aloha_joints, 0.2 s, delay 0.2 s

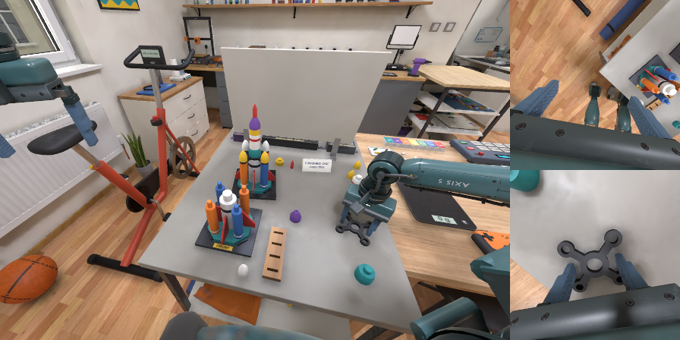R joints 85 85 -104 113 -98 73 -97, 353 -411 15, -1 1 -100, 81 59 0, 63. L joints 120 39 -97 83 -68 105 -135, 486 218 324, 0 0 -100, 0 -100 0, 110. Torso joints 328. Base. Camera 112 -26 488, 75 -24 -62, -30 -95 0
[2.097, 0.682, -1.693, 1.445, -1.188, 1.830, -2.352, 1.00, 1.480, 1.484, -1.809, 1.977, -1.703, 1.276, -1.686, 0.57, 0.328, 0.000, 0.000, 0.000]

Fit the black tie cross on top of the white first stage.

[2.097, 0.682, -1.694, 1.445, -1.188, 1.830, -2.352, 1.00, 1.480, 1.484, -1.809, 1.977, -1.704, 1.274, -1.686, 0.20, 0.328, 0.000, 0.000, 0.000]
